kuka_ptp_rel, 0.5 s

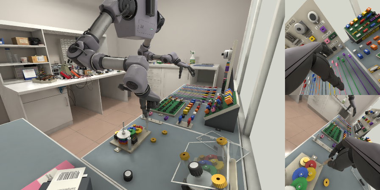R joints -17 42 108 78 -80 -83, 291 -346 112, 0 3 -100, 0 100 3, 1, tips 15 36 124, 21 58 125, 5 45 63, -12 43 56, -28 40 51. L joints -46 20 133 -4 -36 23, 290 319 189, 24 0 -97, -97 0 -24, 96, tips 15 12 123, 26 -105 124, 5 -106 125, -16 -106 122, -40 -102 103. Torso joints 575. Base. Camera 576 -824 391, -52 80 -31, 84 54 -1

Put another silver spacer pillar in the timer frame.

R: PTP_REL {A1 2.59, A2 -6.08, A3 -7.44, A4 -4.55, A5 -1.63, A6 -6.06}
R: GRIP(0.0)
L: PTP_REL {A1 0.05, A2 -0.17, A3 0.01, A4 0.08, A5 -0.04, A6 -0.22}
